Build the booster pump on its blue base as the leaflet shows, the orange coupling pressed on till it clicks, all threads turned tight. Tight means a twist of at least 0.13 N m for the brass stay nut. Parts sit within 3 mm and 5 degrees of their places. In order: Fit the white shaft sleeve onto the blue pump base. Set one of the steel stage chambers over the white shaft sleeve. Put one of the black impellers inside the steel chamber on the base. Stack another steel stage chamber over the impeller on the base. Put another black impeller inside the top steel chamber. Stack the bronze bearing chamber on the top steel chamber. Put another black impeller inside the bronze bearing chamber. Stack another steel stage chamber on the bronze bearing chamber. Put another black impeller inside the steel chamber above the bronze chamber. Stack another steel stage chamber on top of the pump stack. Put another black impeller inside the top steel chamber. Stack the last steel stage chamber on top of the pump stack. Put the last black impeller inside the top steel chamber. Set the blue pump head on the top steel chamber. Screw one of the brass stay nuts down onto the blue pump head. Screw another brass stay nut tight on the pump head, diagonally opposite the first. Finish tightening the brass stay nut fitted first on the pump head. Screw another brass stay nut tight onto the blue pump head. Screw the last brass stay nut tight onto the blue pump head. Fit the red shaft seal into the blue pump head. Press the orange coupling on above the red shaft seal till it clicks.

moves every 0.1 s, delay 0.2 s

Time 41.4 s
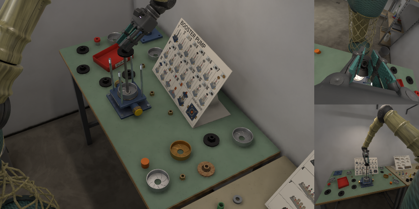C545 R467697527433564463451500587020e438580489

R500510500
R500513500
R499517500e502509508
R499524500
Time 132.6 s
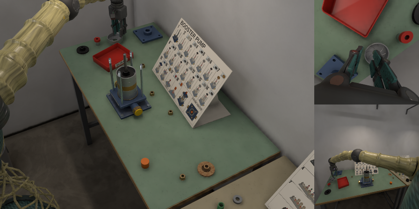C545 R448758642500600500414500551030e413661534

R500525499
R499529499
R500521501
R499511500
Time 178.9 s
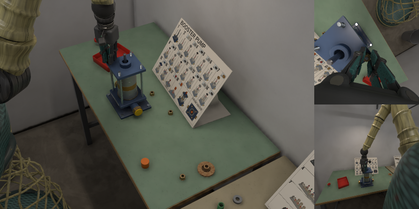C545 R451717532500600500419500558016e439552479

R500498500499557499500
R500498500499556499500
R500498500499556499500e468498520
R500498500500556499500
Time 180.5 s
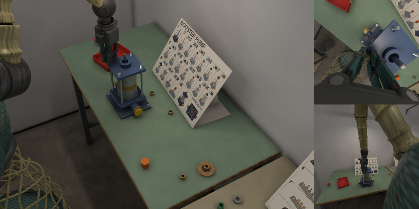C545 R451717532499600500570500428016e382562520

hold
hold
R500498501500475500511
R500498501500451500500
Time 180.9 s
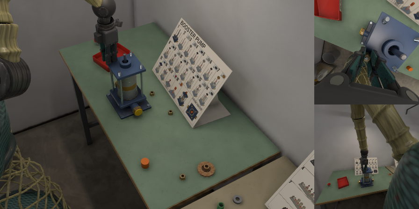C545 R451717532500600500561500421016e379564521

R501499500500441500500
R500500499501441500500e544480468
R499500500501441501500
R499500500500441501500
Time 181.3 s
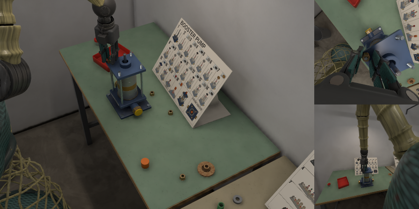C545 R451717532500600500600500497027e394556510

R499500500500442500500e536491474
R499499500500442500500
R499499499500442500500
R500500499500443501500
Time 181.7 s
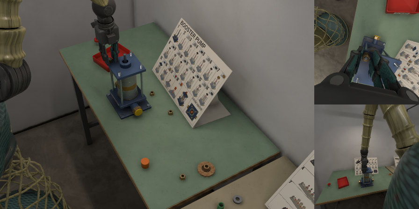C545 R451717532500600500566500575027e410551499

R500500500500443501500
R500500500500442500500e533499477
R499500500500442500500
R499500499500442501500
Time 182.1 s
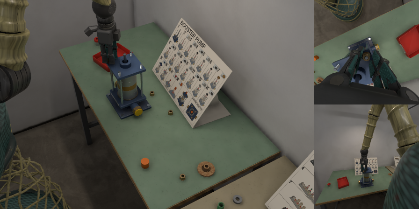C545 R451717532500600500497500600027e424550489

R500500500500443501500
R500500500500443500500
R500499500500442500500
R499499499500442501500e540511472
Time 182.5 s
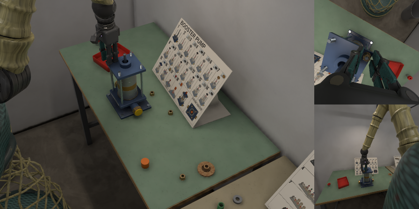C545 R451717532500600500422500562027e437552480

R499500500500442501500
R501501500501446500500e540516473
R500500500501466500500
R499499500
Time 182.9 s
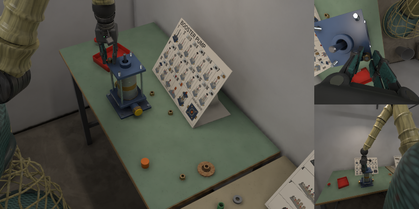C545 R451717532500600500402500482027e454557468

hold
hold
R499500500499524500487
R500500500499548500500
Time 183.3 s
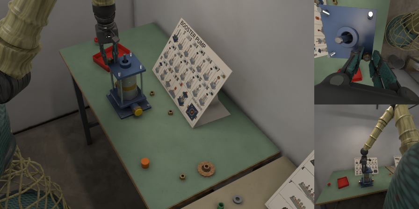C545 R451717532500600500403500476027e457559466

R499499501500558499500
R500499500500559499500
R500499500500559499500e463491524
R500499500499558499500
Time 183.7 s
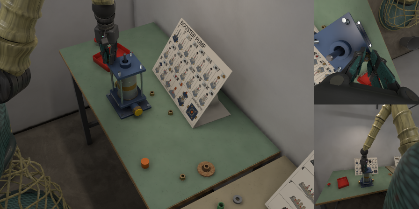C545 R451717532500600500412500547016e441553478

R500499500499558499500
R500499500499558499500
R500499500500558499500
R500499500500558499500
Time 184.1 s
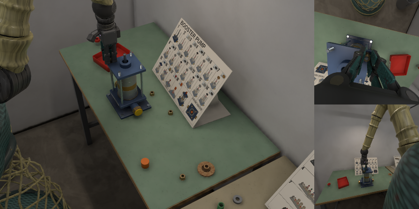C545 R451717532499600500479500598016e427551487

R500499500499557499500e467500522
R500499501499557499500
R500499501499558499500
R500499501499558499500
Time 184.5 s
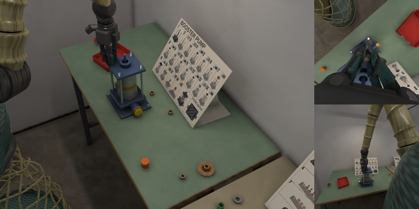C545 R451717532499600500560500580016e414551496

R500499501499557499500e463507525
R500499501500557499500
R501498501500558499500
R501498501499558499500
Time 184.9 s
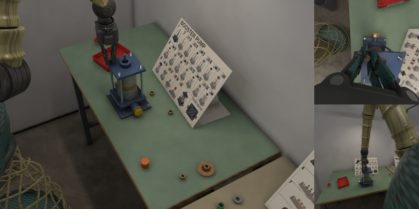C545 R451717532499600500600501495016e400554507

R500498501499558499500
R500498501499553499500e459521528
R501498501500533499500
R501499501500512499500
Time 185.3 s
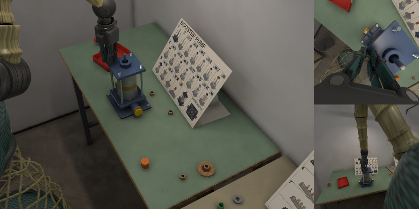C545 R451717532499600500571500430016e382562519

hold
hold
R501499501500475500511
R500499501500451500500
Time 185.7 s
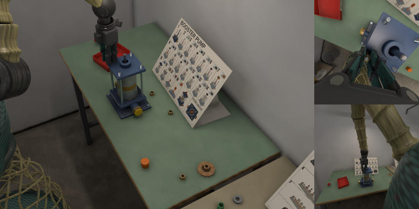C545 R451717532500600500562500422016e380563521

R500499499500441500500
R500500499500441500500
R499499500500441500500
R499500500500442501500e542487470
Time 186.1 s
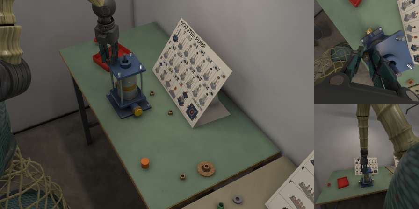C545 R451717532500600500599500489027e394556510

R500500500500442501500
R501500499501442501500
R499499500501442500500
R498499500500443500500
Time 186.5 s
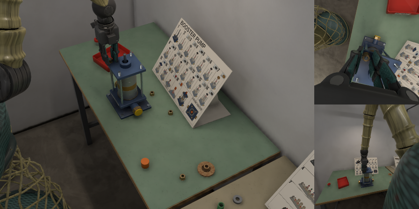C545 R451717532500600500565500576027e411551498

R499500500500443500500
R500500500500442501500
R500500499500442501500
R500500499500442500500e533502478
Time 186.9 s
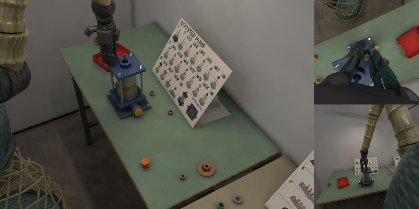C545 R451717532500600500495500600027e424551489

R499500500500442500500
R500500500500443500500
R500500500500443501500
R500500499500442501500
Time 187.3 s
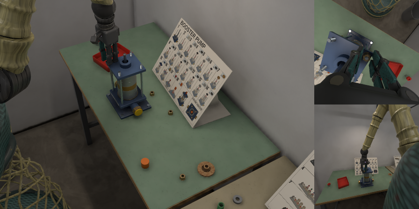C545 R451717532500600500415500552027e438552480

R500500500500442500500e541514472
R499500500500446500500
R499500500500467500500
R500499500500488500500
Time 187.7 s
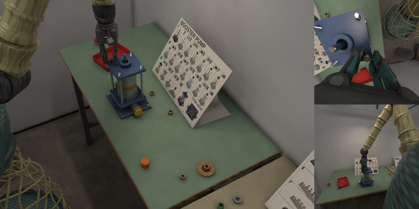C545 R451717532500600500402500481027e455558468

R498499501
hold
hold
hold
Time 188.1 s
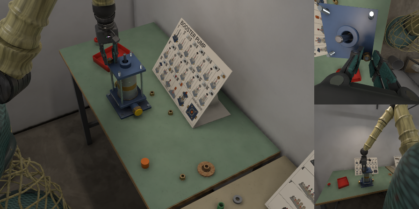C545 R451717532500600500405500470027e457559467

R500500499
R500500499
hold
hold
